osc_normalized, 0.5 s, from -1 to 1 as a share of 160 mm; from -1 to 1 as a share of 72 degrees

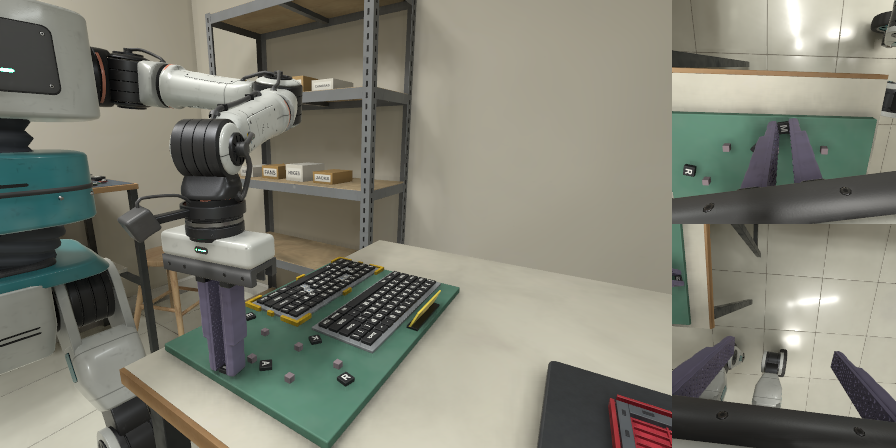R 415 -148 1018, 0 0 -100, 0 -100 0, 128. L 483 139 778, 0 0 -100, -97 -25 0, 15. Base. Camera 831 -72 1049, -61 75 -24, 77 63 0

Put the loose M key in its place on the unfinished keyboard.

[0.000, 0.000, 0.000, 0.000, 0.000, 0.000, -1.00, -0.003, 0.018, 0.092, 0.000, 0.000, 0.028, 1.00, 0.000, 0.000, 0.000]
